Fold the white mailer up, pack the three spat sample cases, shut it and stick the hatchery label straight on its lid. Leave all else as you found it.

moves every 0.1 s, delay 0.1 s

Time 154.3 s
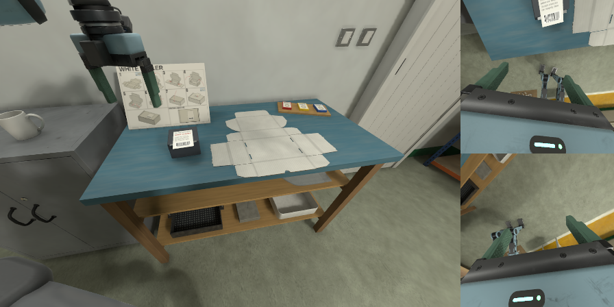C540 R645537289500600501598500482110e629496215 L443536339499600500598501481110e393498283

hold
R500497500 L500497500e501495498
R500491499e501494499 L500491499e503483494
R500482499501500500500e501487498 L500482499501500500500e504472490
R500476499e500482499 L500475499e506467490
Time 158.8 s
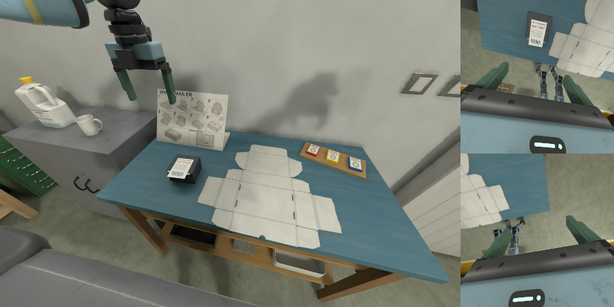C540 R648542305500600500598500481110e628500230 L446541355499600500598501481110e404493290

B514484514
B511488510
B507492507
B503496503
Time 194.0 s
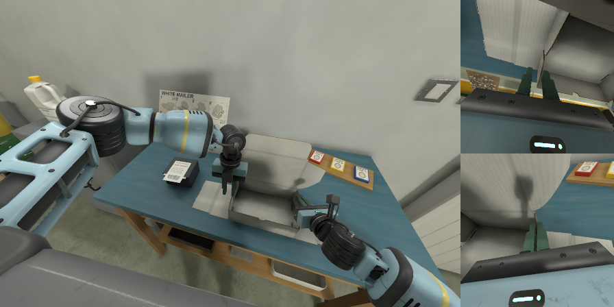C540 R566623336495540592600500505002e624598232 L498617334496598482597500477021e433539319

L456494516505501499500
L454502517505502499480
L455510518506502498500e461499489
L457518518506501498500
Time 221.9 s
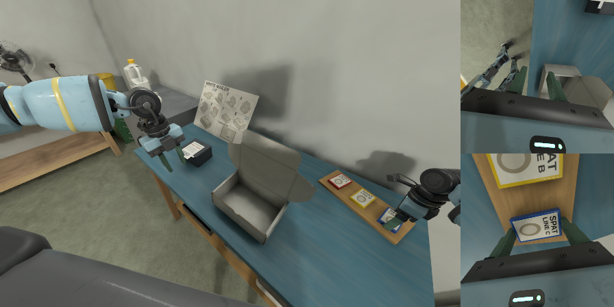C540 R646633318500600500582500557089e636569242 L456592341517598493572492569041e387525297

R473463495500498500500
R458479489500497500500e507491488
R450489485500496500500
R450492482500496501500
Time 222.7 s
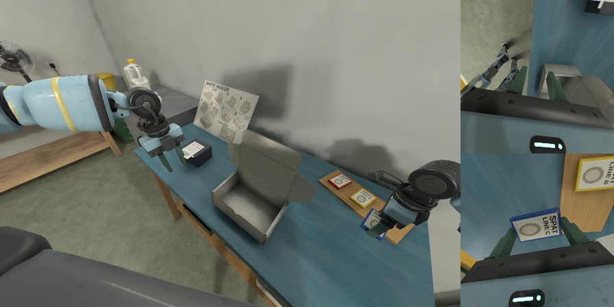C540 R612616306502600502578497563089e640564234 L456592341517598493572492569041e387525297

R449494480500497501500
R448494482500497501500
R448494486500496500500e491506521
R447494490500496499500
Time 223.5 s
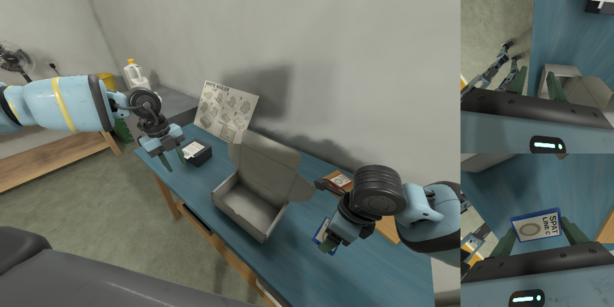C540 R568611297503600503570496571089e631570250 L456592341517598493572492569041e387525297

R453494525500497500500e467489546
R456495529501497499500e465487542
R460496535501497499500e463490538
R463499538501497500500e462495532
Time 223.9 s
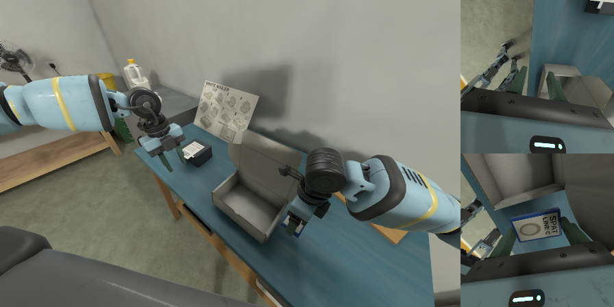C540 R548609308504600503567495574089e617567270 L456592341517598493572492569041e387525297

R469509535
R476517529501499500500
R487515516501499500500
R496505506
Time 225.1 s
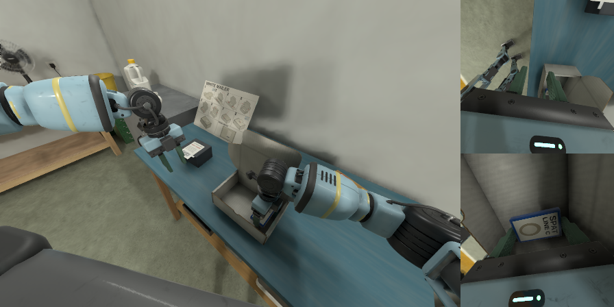C540 R531632322504600503565495576089e596576281 L456592341517598493572492569041e387525297

R500510500
hold
hold
hold
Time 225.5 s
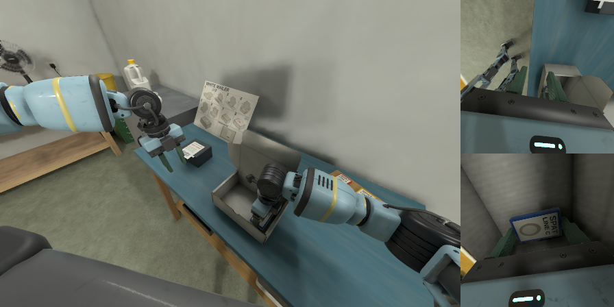C540 R531635322503600503565496576089e596578280 L456592341517598493572492569041e387525297

R500504500501500499510
hold
R500501500
hold
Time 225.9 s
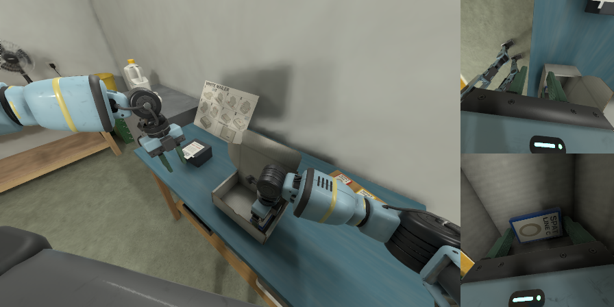C540 R531636322503600503565496576099e596579280 L456592341517598493572492569041e387525297

R500497500
R500478501e503487505
R500456501e505477508
R502445499e507473507
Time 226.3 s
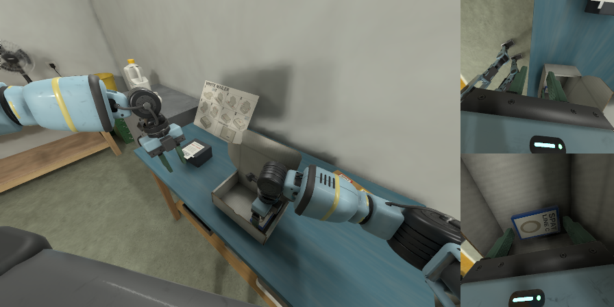C540 R531629322503600504565495576099e596577280 L456592341517598493572492569041e387525297

R506448495
R517458486
R528470476499500500500
R538483470
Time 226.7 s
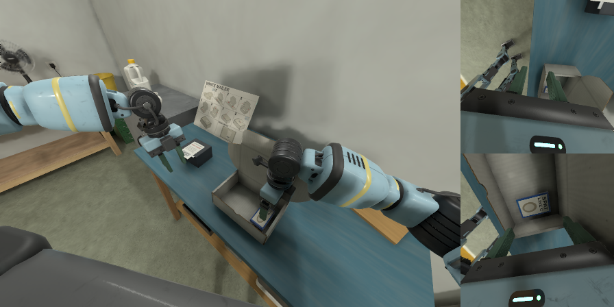C540 R536610317504600505565494576099e601567281 L456592341517598493572492569041e387525297

R543493470499501500511
R548498476499503501500
R551500486499503501500
R554501495499504500500
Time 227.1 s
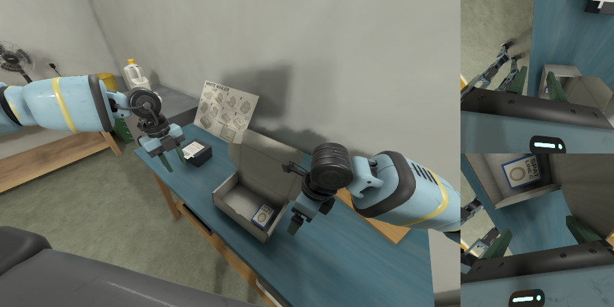C540 R555606307503600504566495575110e618565270 L456592341517598493572492569041e387525297

R554502501499505500500
R553503506499505501500
R553503510499506501500e520491472
R552503515500506500500
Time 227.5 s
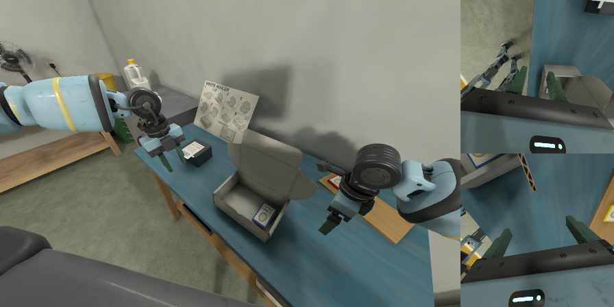C540 R578607308502600503571497570110e631563255 L456592341517598493572492569041e387525297

R550503521500506500500
R547505527499507500500
R544505531500507500500
R542505534500507500500
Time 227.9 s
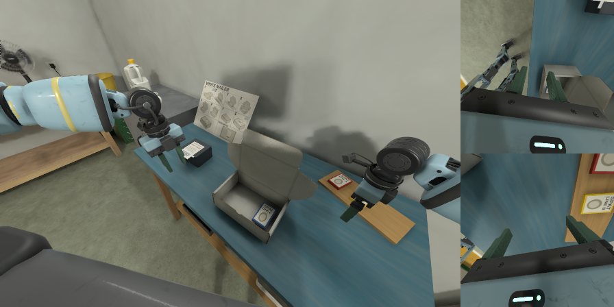C540 R599609318501600501578498563110e635561249 L456592341517598493572492569041e387525297

R543505535500507500500
R544505534500507500500
R545505531500507500500
R547504528501507499500
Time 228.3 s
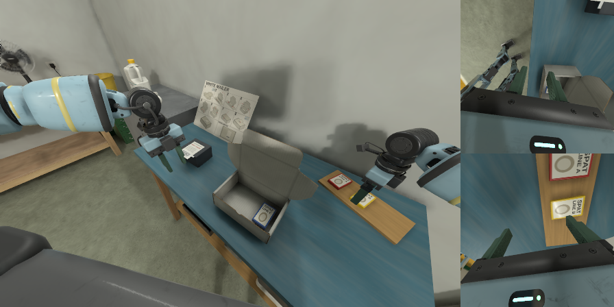C540 R617611332500600500584500554110e631561255 L456592341517598493572492569041e387525297

R545504523501506499500e487493521
R529502514
hold
R500500501
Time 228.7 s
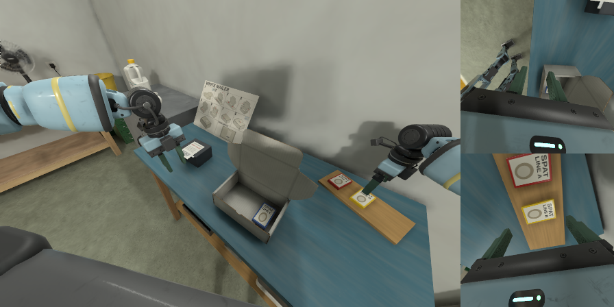C540 R632612340499600500587501549110e626559262 L456592341517598493572492569041e387525297

hold
R500503500
R502518501
R504534501500499500500
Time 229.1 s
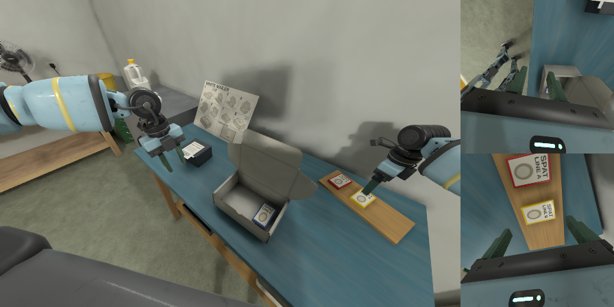C540 R632613340500600500587500549110e626559263 L456592341517598493572492569041e387525297

R504541501500498500500
R502539501
R501530500
R500519500
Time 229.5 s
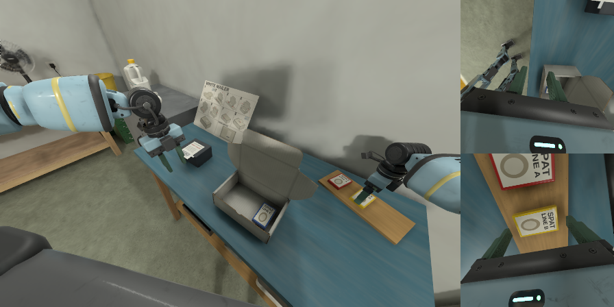C540 R633630340500600500586500550110e623565264 L456592341517598493572492569041e387525297

R500508500
hold
hold
R500500500500500500460
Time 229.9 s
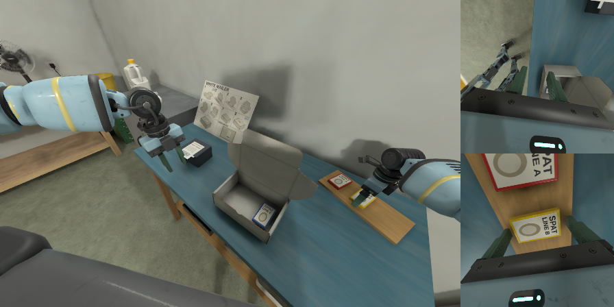C540 R633634340500600500586500550110e622568265 L456592341517598493572492569041e387525297

R500500500500500500460
R500500500500500500469
hold
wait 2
R494478497500499500500
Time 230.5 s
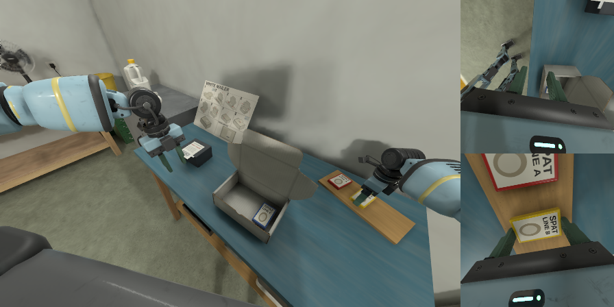C540 R633634340500600500586500550089e622568265 L456592341517598493572492569041e387525297

R486459492500498500500
R474460484500496500500e521484479
R461474476500494500500e519490477
R453483471500492500500e516495477
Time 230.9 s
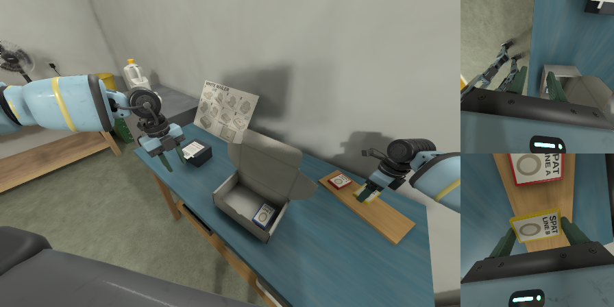C540 R628621337501600501585499553089e628563259 L456592341517598493572492569041e387525297

R452486471500492500500
R451490469499492500500
R451489470499493501500
R452489469499493501500
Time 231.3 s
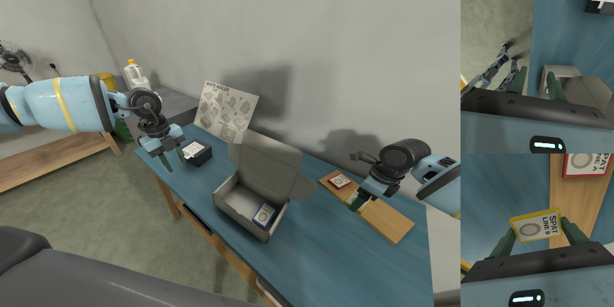C540 R609615325502600502578497562089e634562251 L456592341517598493572492569041e387525297

R452490469500492500500
R453491467500492500500
R453491466500492500500
R454491467500492500500e497499508
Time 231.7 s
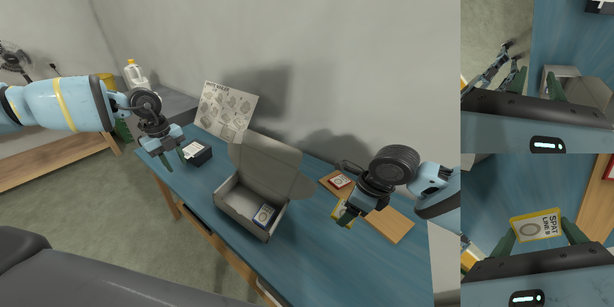C540 R589610311503600503571496571089e635562248 L456592341517598493572492569041e387525297

R453492471500492500500e492500515
R449494483499494500500e483504528
R447495500500496500500
R449499517500497499500
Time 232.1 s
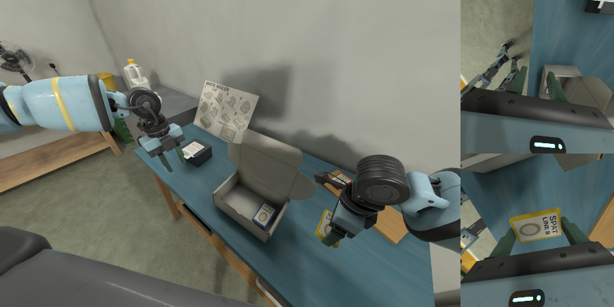C540 R569607300503600504563495578089e631563255 L456591341517598493572492569041e387525297

R453500530
R456501536
R457501537
R457501537
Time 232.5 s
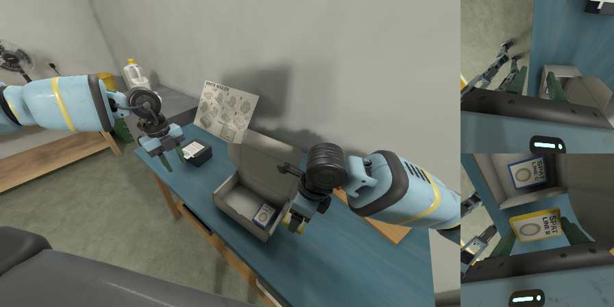C540 R548607310504600503561495579089e614565273 L456592341517598493572492569041e387525297

R457502537e455496529
R457505536e454495525
R460511535
R469527527
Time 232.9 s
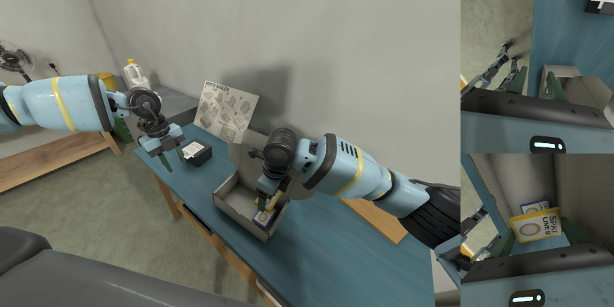C540 R529608325503600503561496579089e595564285 L456592341517598493572492569041e387525297

R480543518502500500500
R492553508
R499553503
R501541500
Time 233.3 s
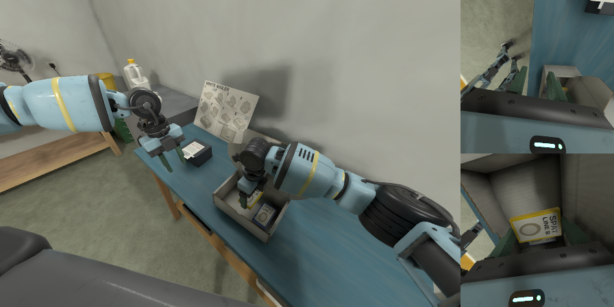C540 R519623333504600504561495579089e582571288 L456592341517598493572492569041e387525297

R501525500
R500510500
R500504499
R501504499500500500500
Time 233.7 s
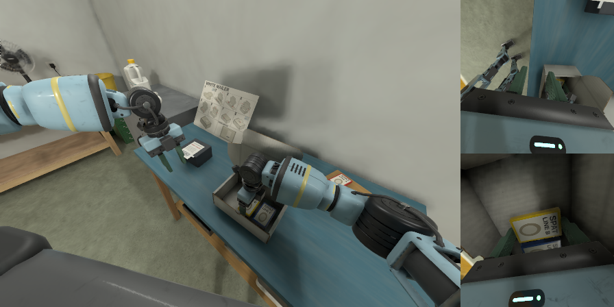C540 R519635333503600504561495579089e581576286 L456592341517598493572492569041e387525297

hold
hold
R501504499501500499510
hold
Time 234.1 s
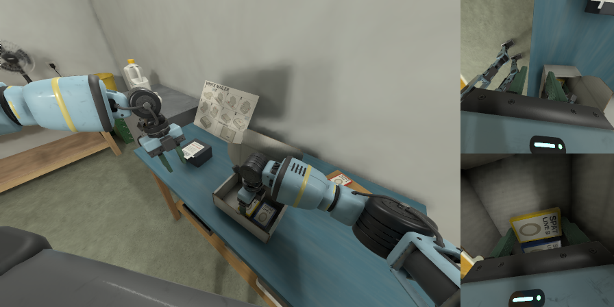C540 R519635333502600503561496579089e581577286 L456592341517598493572492569041e387525297

hold
hold
R500497500
R500478501e503486504
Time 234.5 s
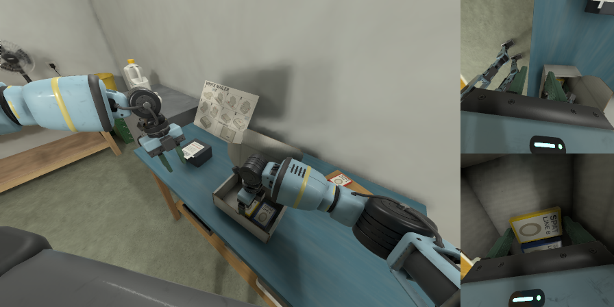C540 R520636333503600504561495579099e581577286 L456592341517598493572492569041e387525297

R500456501e506476507
R503444499500500500500
R507448494
R518458485
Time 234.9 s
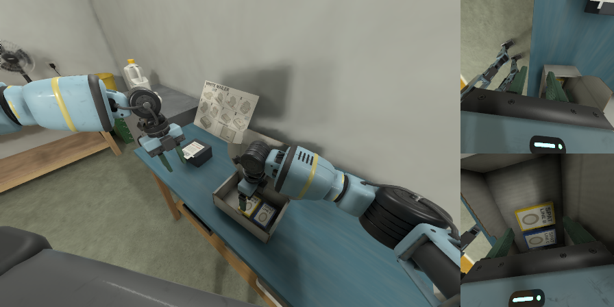C540 R520620333503600504561495579099e583569288 L456592341517598493572492569041e387525297

R530471474
R539486467499500500500
R541495464
R543500463e546501472
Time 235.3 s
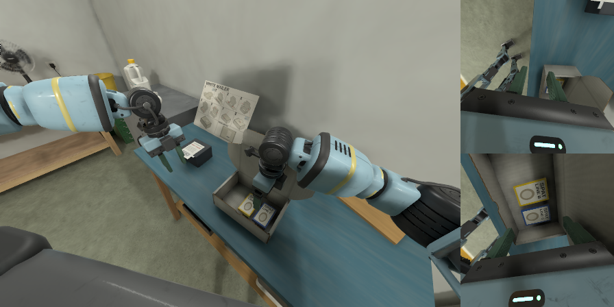C540 R531607324503600505561494579099e597565284 L456592341517598493572492569041e387525297

R543500463e545499469
R542500463e543499466
R543500464498500501500e541498462
R545500469498501501500
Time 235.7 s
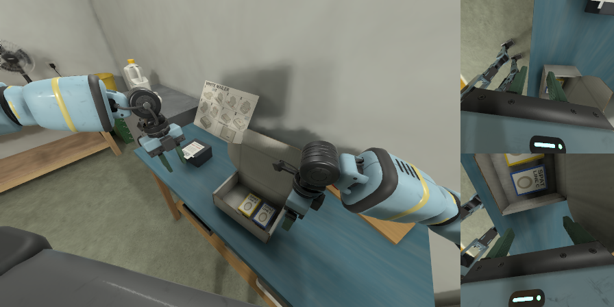C540 R550606308503600505561494579099e617565271 L456592341517598493572492569041e387525297

R548500477499503500511
R549502495499506500500
R549502513499509501500
R547502527499510501500
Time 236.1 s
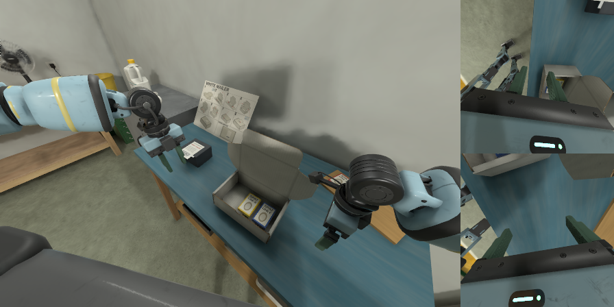C540 R570607300503600504564495577110e632563254 L456592341517598493572492569041e387525297

R544503534499511500500
R540504539500511500500
R536504542500511500500
R532505545500511500500e489498519
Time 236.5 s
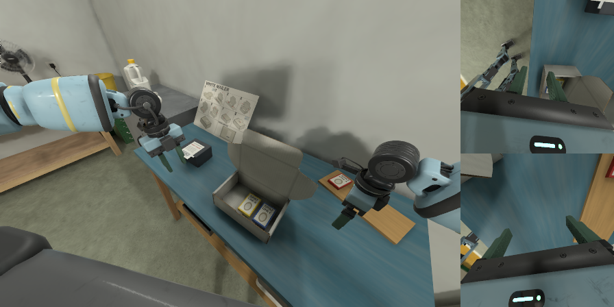C540 R589608313502600502575497566110e634562250 L456592341517598493572492569041e387525297

R529506548500512500500e485497525
R527506550500512500500
R526506550500511500500
R523505546501510499500
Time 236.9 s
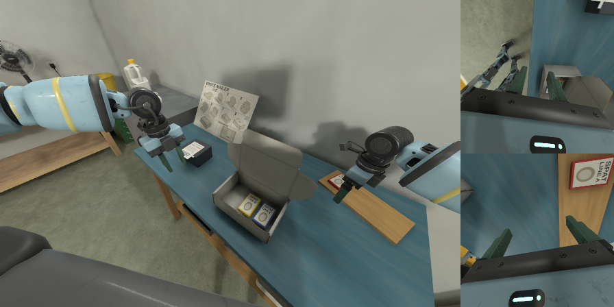C540 R602610333500600500585500552110e628561260 L456592341517598493572492569041e387525297

R521505542501509499500
R516504532501507499500
R507501517
hold
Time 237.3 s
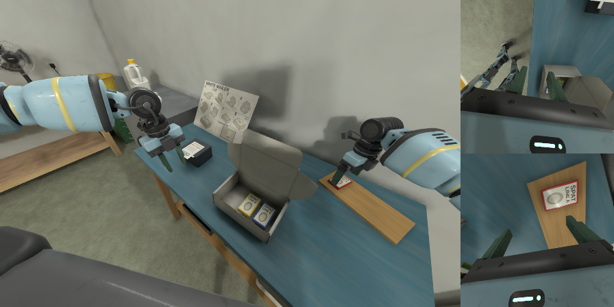C540 R610612350499600499591501540110e616560273 L456592341517598493572492569041e387525297

R500500501
hold
R500501500500500500500
hold
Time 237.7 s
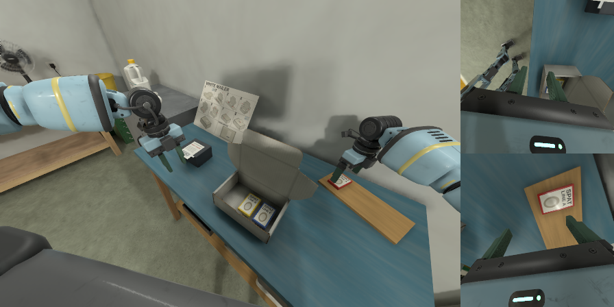C540 R611612351500600500592500540110e615560274 L456592341517598493572492569041e387525297

hold
B503496501
B510488503
R501501501 B516479505
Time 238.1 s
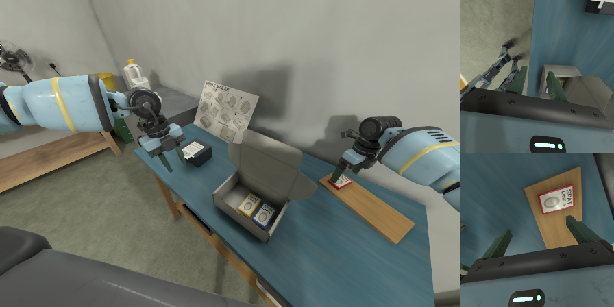C540 R611612351500600500592500540110e616560274 L456592341517598493572492569041e387525297

B519475507
B519475506
B515481505
B508490503
